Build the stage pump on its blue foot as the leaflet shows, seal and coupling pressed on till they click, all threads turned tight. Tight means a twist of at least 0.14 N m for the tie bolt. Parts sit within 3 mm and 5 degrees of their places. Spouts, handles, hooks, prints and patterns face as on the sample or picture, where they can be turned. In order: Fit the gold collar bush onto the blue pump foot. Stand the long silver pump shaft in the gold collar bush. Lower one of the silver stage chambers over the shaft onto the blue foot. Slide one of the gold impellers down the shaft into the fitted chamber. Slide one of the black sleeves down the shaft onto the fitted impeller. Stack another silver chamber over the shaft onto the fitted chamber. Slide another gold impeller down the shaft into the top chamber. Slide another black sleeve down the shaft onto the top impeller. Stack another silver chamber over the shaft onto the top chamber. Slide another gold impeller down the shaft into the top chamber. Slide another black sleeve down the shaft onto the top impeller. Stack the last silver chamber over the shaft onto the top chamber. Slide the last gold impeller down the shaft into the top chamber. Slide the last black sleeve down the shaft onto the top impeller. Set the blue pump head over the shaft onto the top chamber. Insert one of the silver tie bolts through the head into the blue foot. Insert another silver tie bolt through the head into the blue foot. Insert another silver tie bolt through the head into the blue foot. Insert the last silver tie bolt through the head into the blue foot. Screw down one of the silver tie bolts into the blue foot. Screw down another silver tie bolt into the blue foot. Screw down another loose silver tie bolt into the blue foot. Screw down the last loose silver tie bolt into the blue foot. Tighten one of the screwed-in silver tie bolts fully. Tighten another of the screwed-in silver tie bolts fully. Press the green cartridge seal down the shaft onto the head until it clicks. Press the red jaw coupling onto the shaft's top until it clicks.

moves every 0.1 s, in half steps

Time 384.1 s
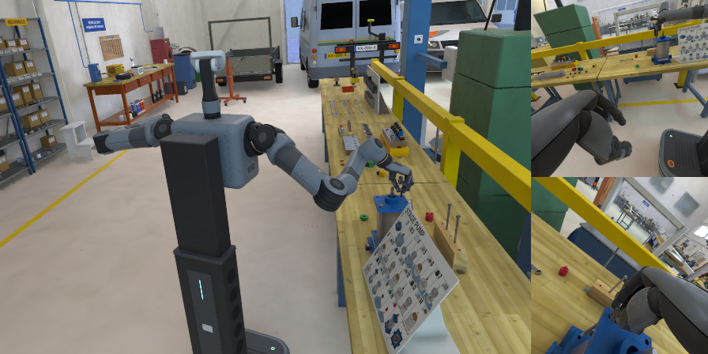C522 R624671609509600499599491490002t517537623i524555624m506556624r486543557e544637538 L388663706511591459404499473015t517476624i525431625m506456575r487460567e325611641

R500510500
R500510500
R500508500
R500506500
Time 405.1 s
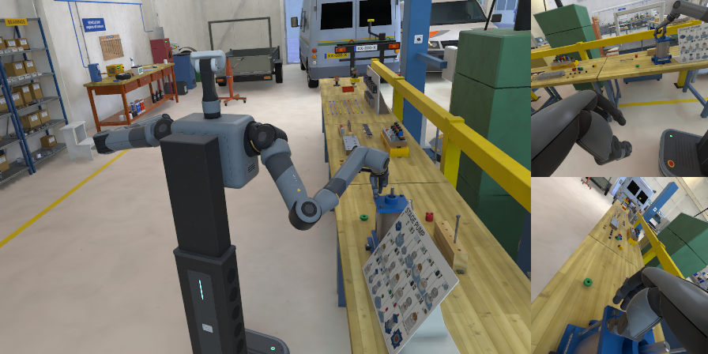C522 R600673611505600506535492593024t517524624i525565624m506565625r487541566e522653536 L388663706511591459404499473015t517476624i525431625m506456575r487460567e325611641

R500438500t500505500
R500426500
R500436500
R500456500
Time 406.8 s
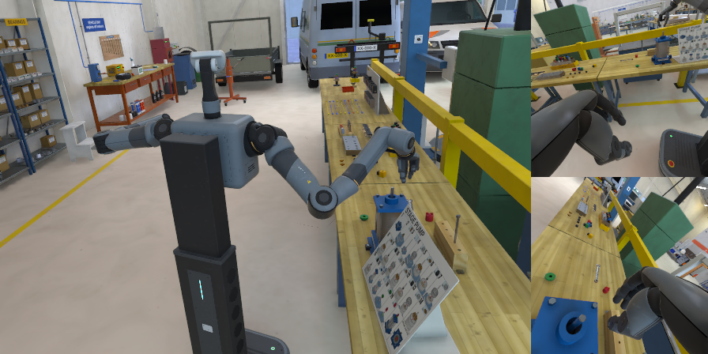C522 R626653596506600506559492580022t517527624i525566625m506567625r487541566e537644538 L388663706511591459404499473015t517476624i525431625m506456575r487460567e325611641

R587502449500526498500
R585510451500526498500
R581522451500524500500
R579536453500524500500
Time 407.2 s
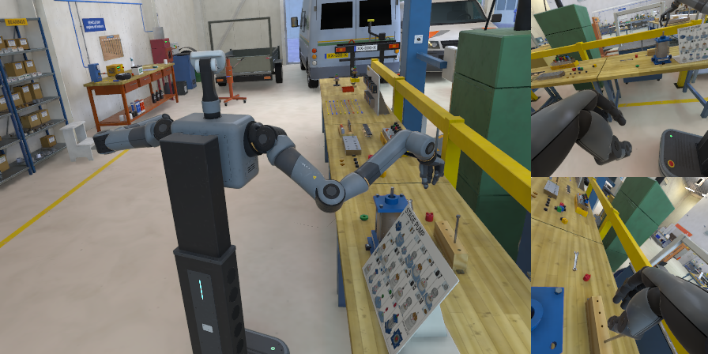C522 R644656585506600505573492568022t517527624i525566625m506567625r487541566e544641541 L388663706511591459404500473015t517476624i525431625m506456575r487460567e325611641

R576544456502526498500
R574552456500526498500
R572554456500524498500
R566548462500522498500
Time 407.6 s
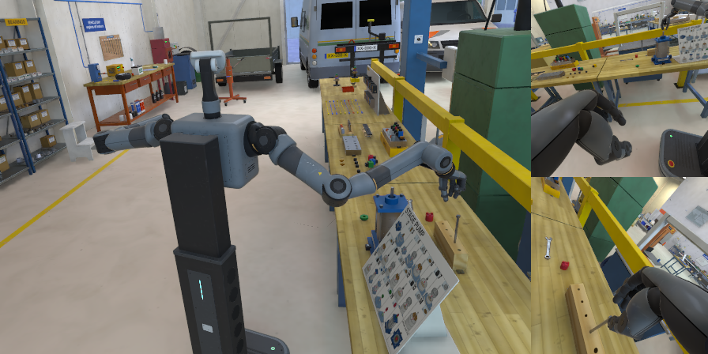C522 R659667576507600505584491553022t517527624i525566625m506567625r487541566e550639547 L388663706511591459404500473015t517476624i525431625m506456575r487460567e325611641

R556542467500520498500
R541530478500514498500
R525520487498508498500
R512508493498504498500
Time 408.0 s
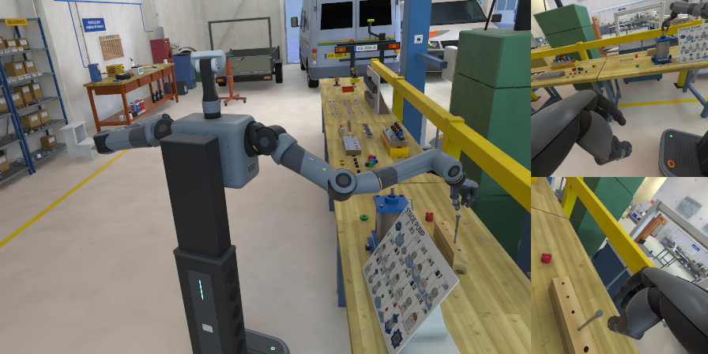C522 R667672571508600504589491546022t517527624i525566625m506567625r487541566e555636552 L388663706511591459404499473015t517476624i525431625m506456575r487460567e325611641

hold
hold
hold
R500508504
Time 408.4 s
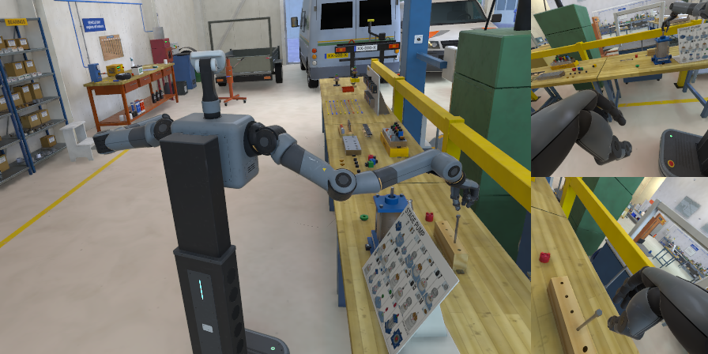C522 R667672571508600504589491545022t517527624i525566625m506567625r487541566e555636552 L388663706511591459404499473015t517476624i525431625m506456575r487460567e325611641

R499514510
R497524516
R497530520502498500500
R497534518
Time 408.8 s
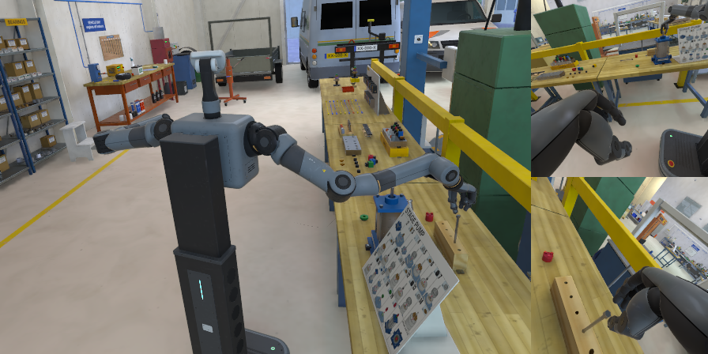C522 R667678575508600504588491546022t517527624i525566625m506567625r487541566e554638553 L388663706511591459404499473015t517476624i525431625m506456575r487460567e325611641

R499532512
R498530504
R498526500t500504500i500497500m500497500
R500518500t500507500i500495500m500494500
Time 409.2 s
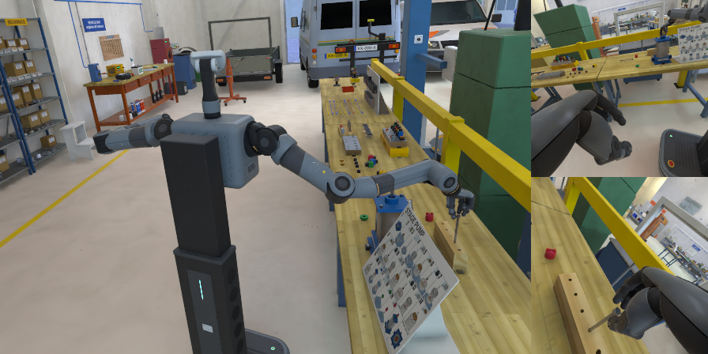C522 R666684576508600504588491546020t517529624i525565625m506565625r487541566e554640555 L388663706511591459404499473015t517476624i525431625m506456575r487460567e325611641

R500510500
Rt500506500i500495500m500494500
Rt500506500i500495500m500494500
R500500500t500506500i500495500m500494500
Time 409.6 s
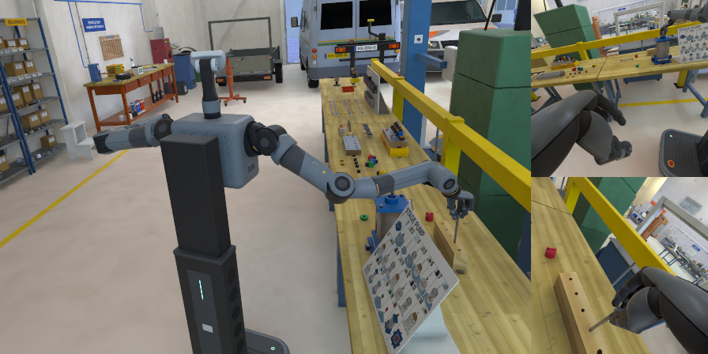C522 R666685576508600504588491546007t517535624i525559625m506559626r487541566e554640555 L388663706511591459404499473015t517476624i525431625m506456575r487460567e325611641

Rt500500499i499494500m500499499
Ri499494500
Rt501515495i500494498m500492496r500500499
Rt503528490i499491495m500487494r500500497
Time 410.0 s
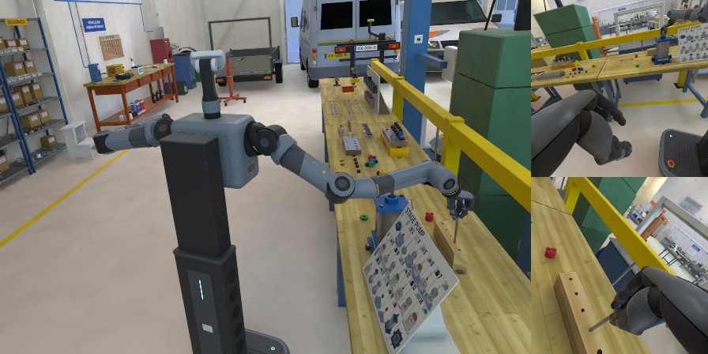C522 R666685576508600504588491546004t517536624i524555625m506558625r487541566e554640555 L388663706511591459404499473015t517476624i525431625m506456575r487460567e325611641

R500498500t503528490m500487495
R500492500i499490495r500500497
R500478500t502523491i499488495m500487494r500500497
R500464500m500486493
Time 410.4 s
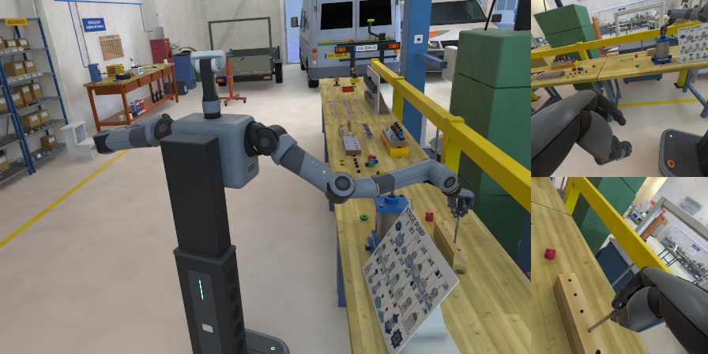C522 R667682576508600504588491546002t517539624i524557624m506558625r487541562e554640555 L388663706511591459404499473015t517476624i525431625m506456575r487460567e325611641

R500446500r500500497
R498432500t503524490r500500497
R498428500t504527487i499486494m500484492
R500432500t504530486i499484494m500483492r500501497
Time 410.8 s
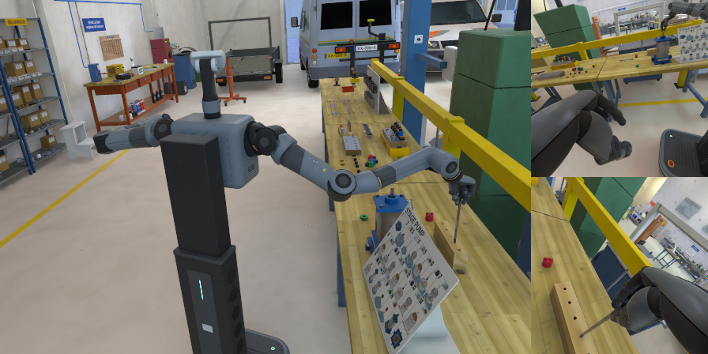C522 R666669576508600504588491546002t517539623i524557624m506558625r487541559e554637552 L388663706511591459404499473015t517476624i525431625m506456575r487460567e325611641

R500448500t504531485i499484493m500482491
R500468500
R500486500r500501499
hold
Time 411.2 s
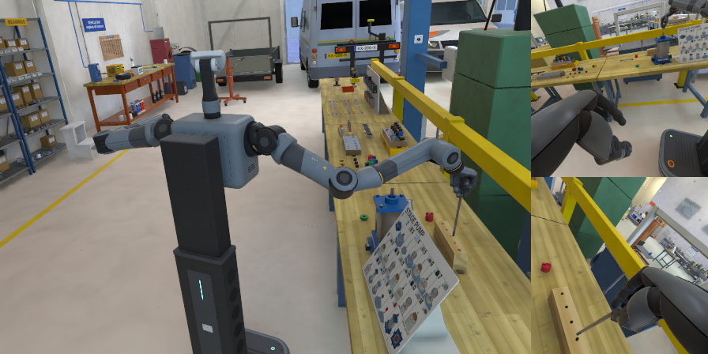C522 R667663576508600504588491546001t517539623i524556624m506558625r487542557e556634552 L388663706511591459404499473015t517476624i525431625m506456575r487460567e325611641

hold
hold
R500490500
R500476500
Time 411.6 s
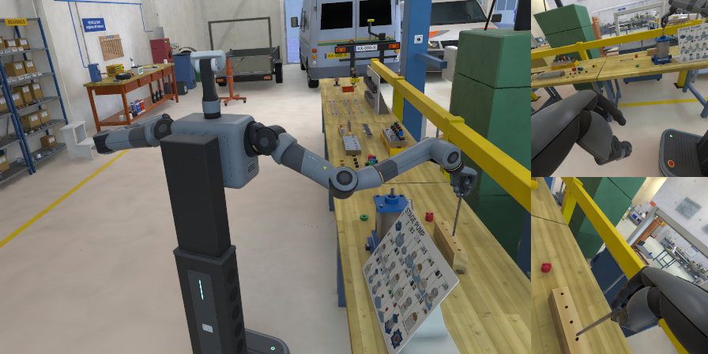C522 R667661576508600504588491546001t516539623i524556624m506558625r486542556e556634552 L388663706511591459404499473015t517476624i525431625m506456575r487460567e325611641

R498456500
R498438500
R498420500
R498412500
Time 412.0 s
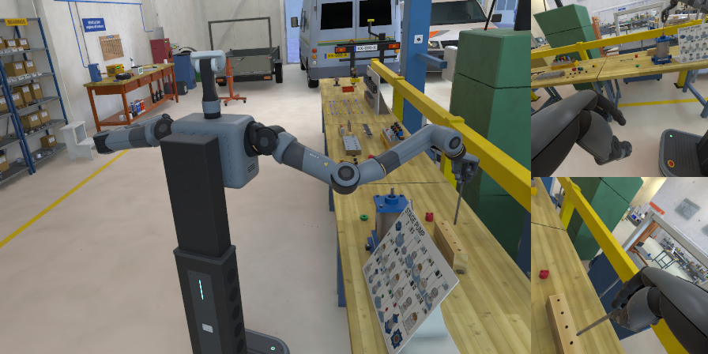C522 R666647576508600504588491546001t516539623i524556624m506558625r486542556e557630551 L388663706511591459404499473015t517476624i525431625m506456575r487460567e325611641

R498416500498502500500
R500428500
R500448500
R500468500
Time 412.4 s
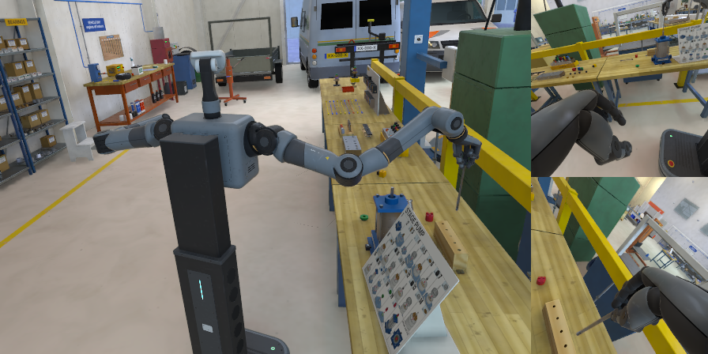C522 R666634576508600503589491545001t516539623i524556624m506558625r486542556e560623551 L388663706511591459404499473015t517476624i525431625m506456575r487460567e325611641

R500486500
hold
hold
B500500499
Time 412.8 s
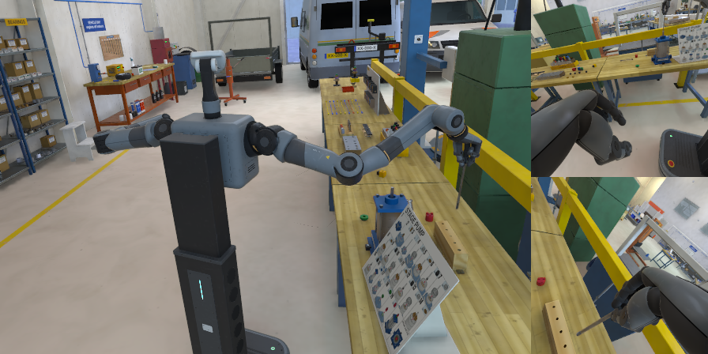C522 R666633576508600504589491545001t516539623i524556624m506558625r486542556e561622551 L388663706511591459404499473015t517476624i525431625m506456575r487460567e325611641

B500500490
Rt506531485i499484493m500482490 B500500473
R500500496 L502500500 B500500453
B500500440
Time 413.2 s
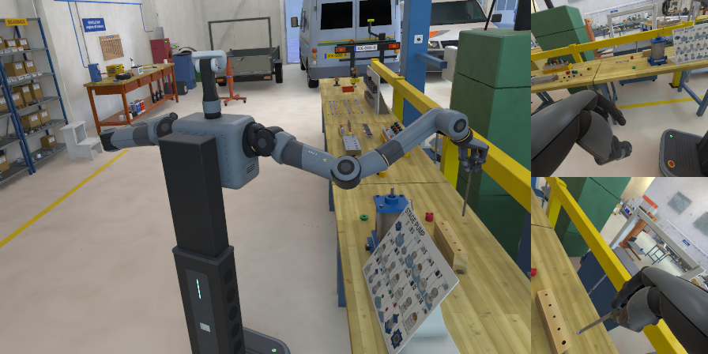C522 R664633555509600502592491537001t517539624i524556624m506557625r486542556e558622543 L399663711508591458402500481015t517476624i525431625m506456575r487460567e329611649

R501502492 L504498498 B500500438
B500500444
R498498500 B500500457
R497496505 B500500476
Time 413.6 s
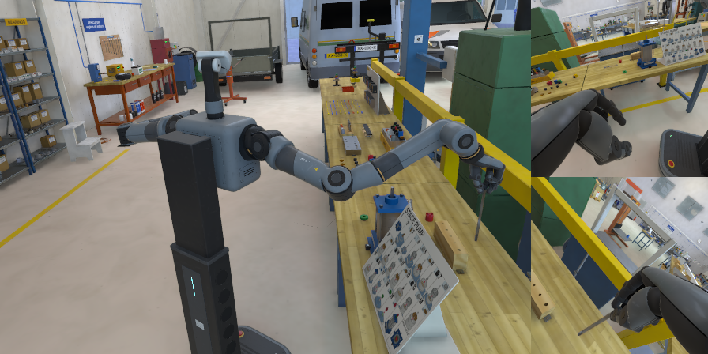C522 R656633520509600502597491522001t517539624i524556624m506557625r486542556e548622524 L419662715501591458400499497015t517476624i525431625m506456575r487460567e340611667

R498496507 L495502504
R501496508500500500500
hold
hold
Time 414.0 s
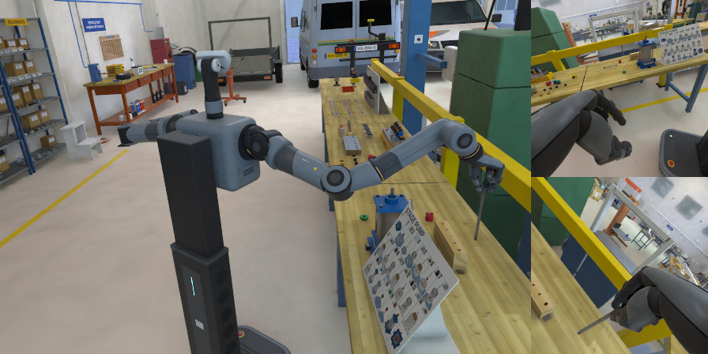C522 R656633522509600502597491522001t517539624i524556624m506557625r486542556e548622523 L418663716501591458400499497015t517476624i525431625m506456575r487460567e341611668

hold
R499500498 L499498498
hold
hold
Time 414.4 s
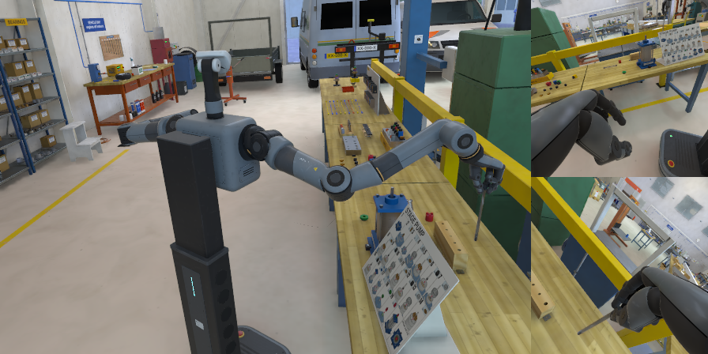C522 R656633521509600502597491522001t517539624i524556624m506557625r486542556e548622523 L418663715501591458400499497015t517476624i525431625m506456575r487460567e341611667

R495498506500496500500
R493498511500492500500
R490498520500488500500
R484496530500480500500
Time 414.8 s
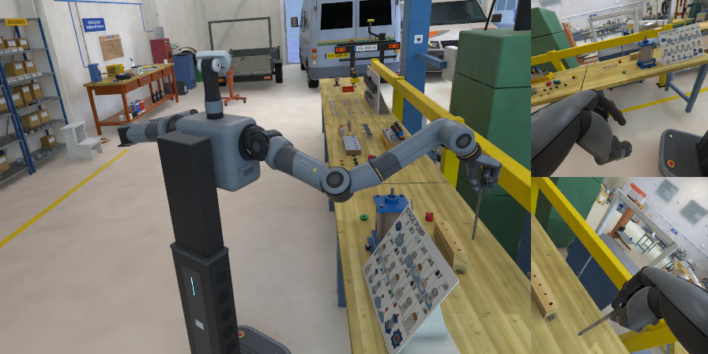C522 R654633524509600502595491529001t517539624i524556624m506557625r486542556e547623523 L418663716501591458400499497015t517476624i525431625m506456575r487460567e341611667

R475494541500472500500
R471492549500468500500
R469492554500464500500
R469492556500462500500 L498500501
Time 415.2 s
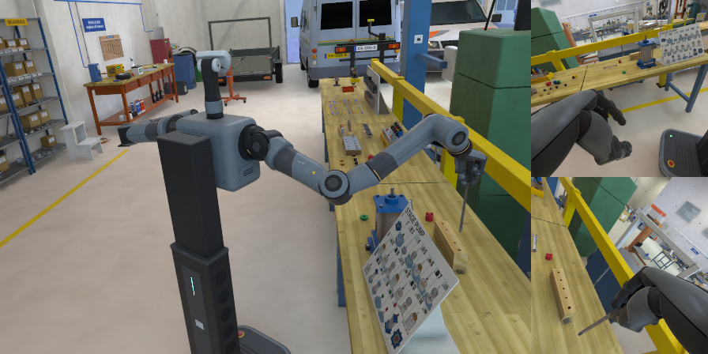C522 R648631535508600504585491552001t518539624i524556624m506557625r486542556e546625523 L418663716501591458400499497015t517476624i525431625m506456575r487460567e341611668

R469494556501462502500
R469492556503464501500t504531485m500483491
R467492556503464501500
R467492556500462500500
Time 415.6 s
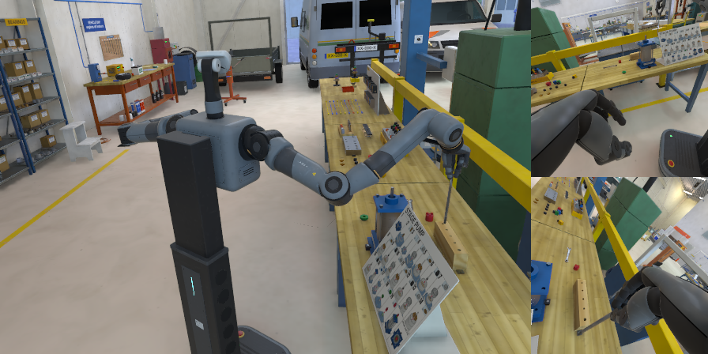C522 R641630547506600507568491573001t517539624i524556624m506557625r486542556e546626524 L418663716501591458400499497015t517476624i525431625m506456575r487460567e341611667

R467490556500462500500
R469490556501464502500
R469490556501464502500
R469492556500462500500
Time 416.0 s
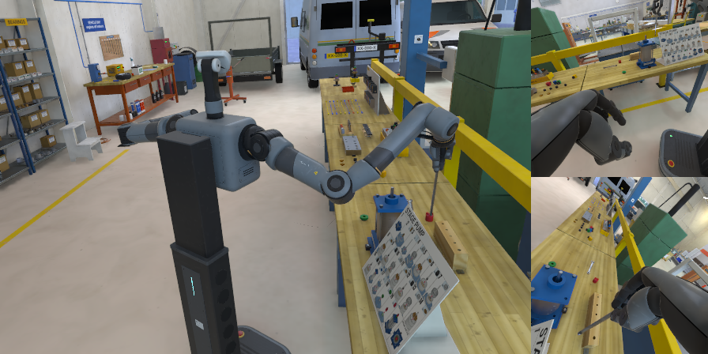C522 R635628559504600508545491589001t517539624i524556624m506557625r486542556e548626526 L418663716501591458400499497015t517476624i525431625m506456575r487460567e341611667

R469492554500462500500
R467492554503464501500
R467492556503464501500
R469492556500462500500
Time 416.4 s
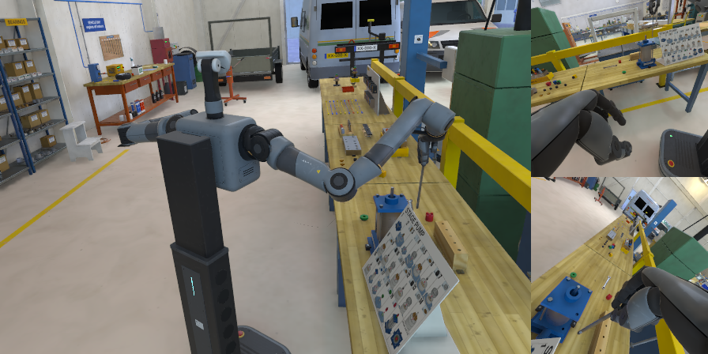C522 R628626572502600509519490598001t517539624i524556624m506557625r486542556e550626529 L418663716501591458400499497015t517476624i525431625m506456575r487460567e341611667

R469492556499462498500e510484505
R469492554501464496500e504474492
R471494547501468496500e503482497
R475498539501472497500e508490506
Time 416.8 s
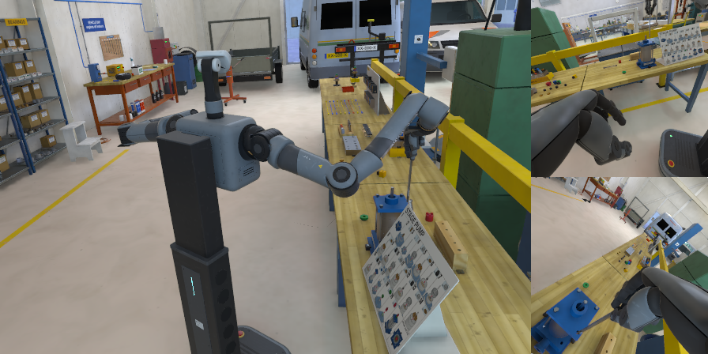C522 R621625582502600509493491599001t517539624i524556624m506557625r486542556e552622529 L418663716501591458400499497015t517476624i525431625m506456575r487460567e341611667

R480504531502478499500
R488506523501486497500
R495508512
R497510503500498500500
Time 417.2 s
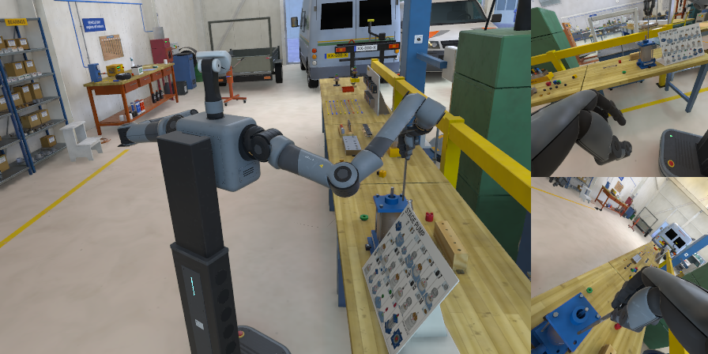C522 R619627587503599510484490598001t517539624i524556624m506557625r486542556e553622530 L418663716501591458400499497015t517476624i525431625m506456575r487460567e341611667

R498508501
R500504500
R500502500
hold
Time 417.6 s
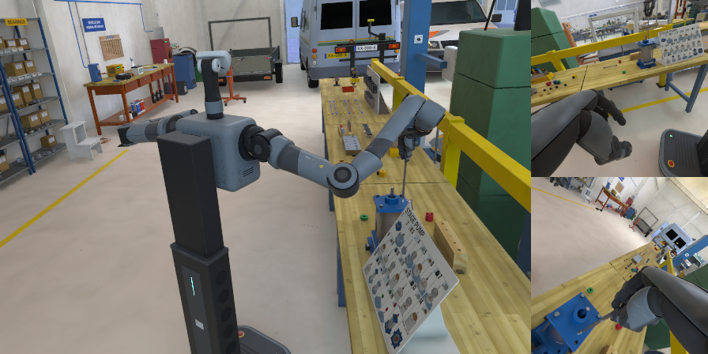C522 R619628587502599510484490598001t517539624i524556624m506557625r486542556e553623530 L418663716501591458400499497015t517476624i525431625m506456575r487460567e341611667

hold
hold
R501500497
R505502494
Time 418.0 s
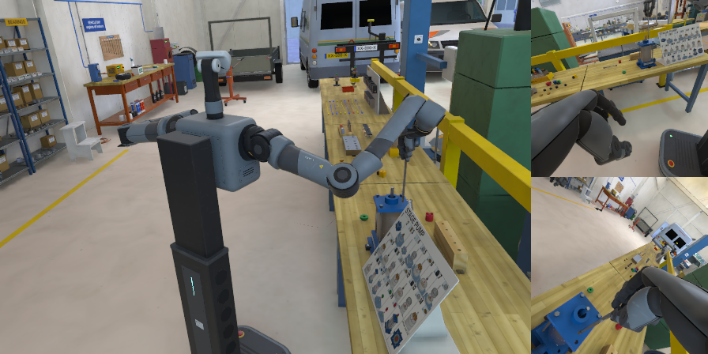C522 R619628586502599510484490598001t517539624i524556624m506557625r486542556e553623530 L418663716501591458400499497015t517476624i525431625m506456575r487460567e341611667

R510504491
R513508488
R513510488
R510510491
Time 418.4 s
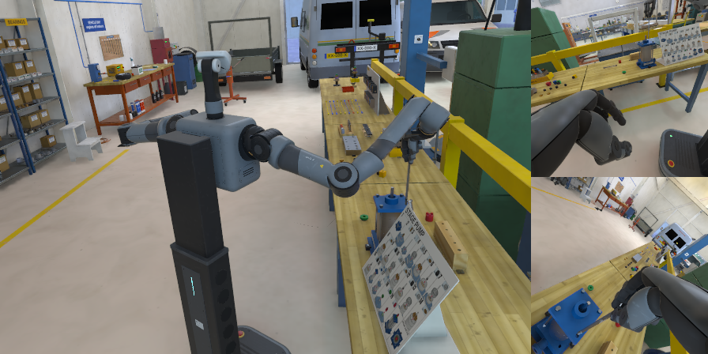C522 R622630584502599510484490598001t517539624i524556624m506557625r486542556e553622531 L418663716501591458400499497015t517476624i525431625m506456575r487460567e341611667

R505510494
R501510497
R500510500
R500508500
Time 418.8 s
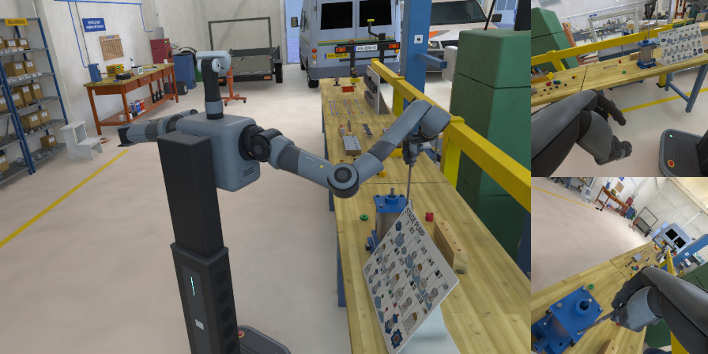C522 R622632583502599510484490598001t517539624i524556624m506557625r486542556e553623531 L418663716501591458400499497015t517476624i525431625m506456575r487460567e341611667

R500506500
R500504500
hold
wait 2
R498502501
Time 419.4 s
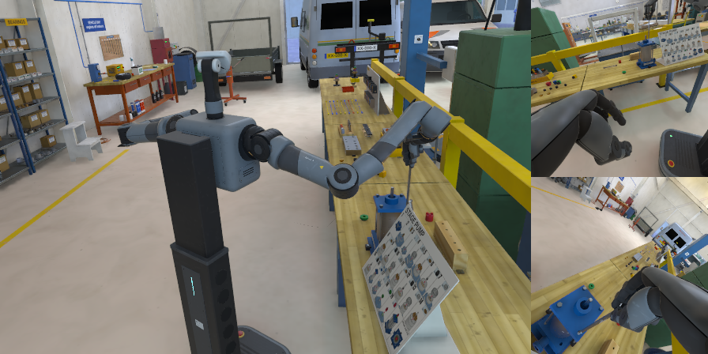C522 R622633583502599510484490598001t517539624i524556624m506557625r486542556e553624531 L418663716501591458400499497015t517476624i525431625m506456575r487460567e341611667

R498508501499500498500
R496524501
R497540503497500499500
R497562503
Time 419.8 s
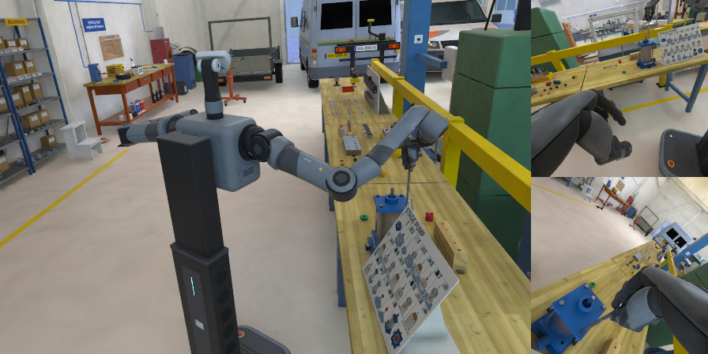C522 R622638584503600509484491598001t517539624i524556624m506557625r486542556e551626530 L418663716501591458400499497015t517476624i525431625m506456575r487460567e341611667

R499576503
R500586500t503530485i499483492
R502588499
R500582500
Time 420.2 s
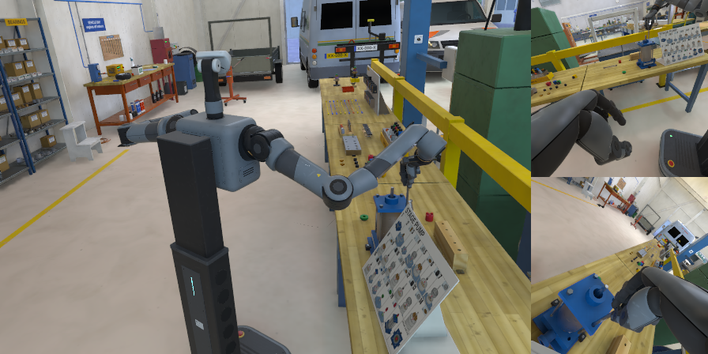C522 R622656584503600509483492598001t516539624i524556624m506557625r486542556e548634530 L418663716501591458400499497015t517476624i525431625m506456575r487460567e341611667

R500570500
R500552500
R498536501
R498520501
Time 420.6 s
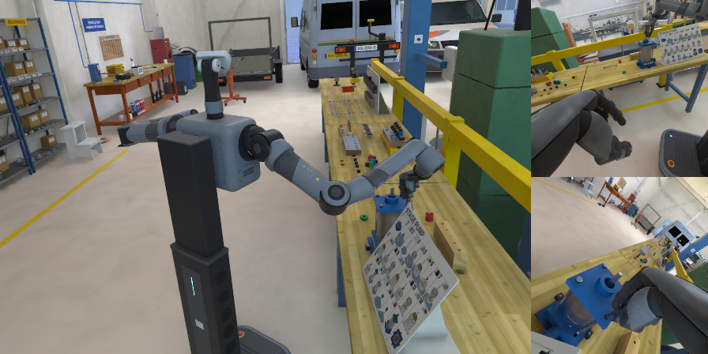C522 R622668584503600509483492598001t516538623i524556624m506557625r486542556e545638531 L418663716501591458400499497015t517476624i525431625m506456575r487460567e341611667

R500510500
hold
Rt505531486i499484493
hold
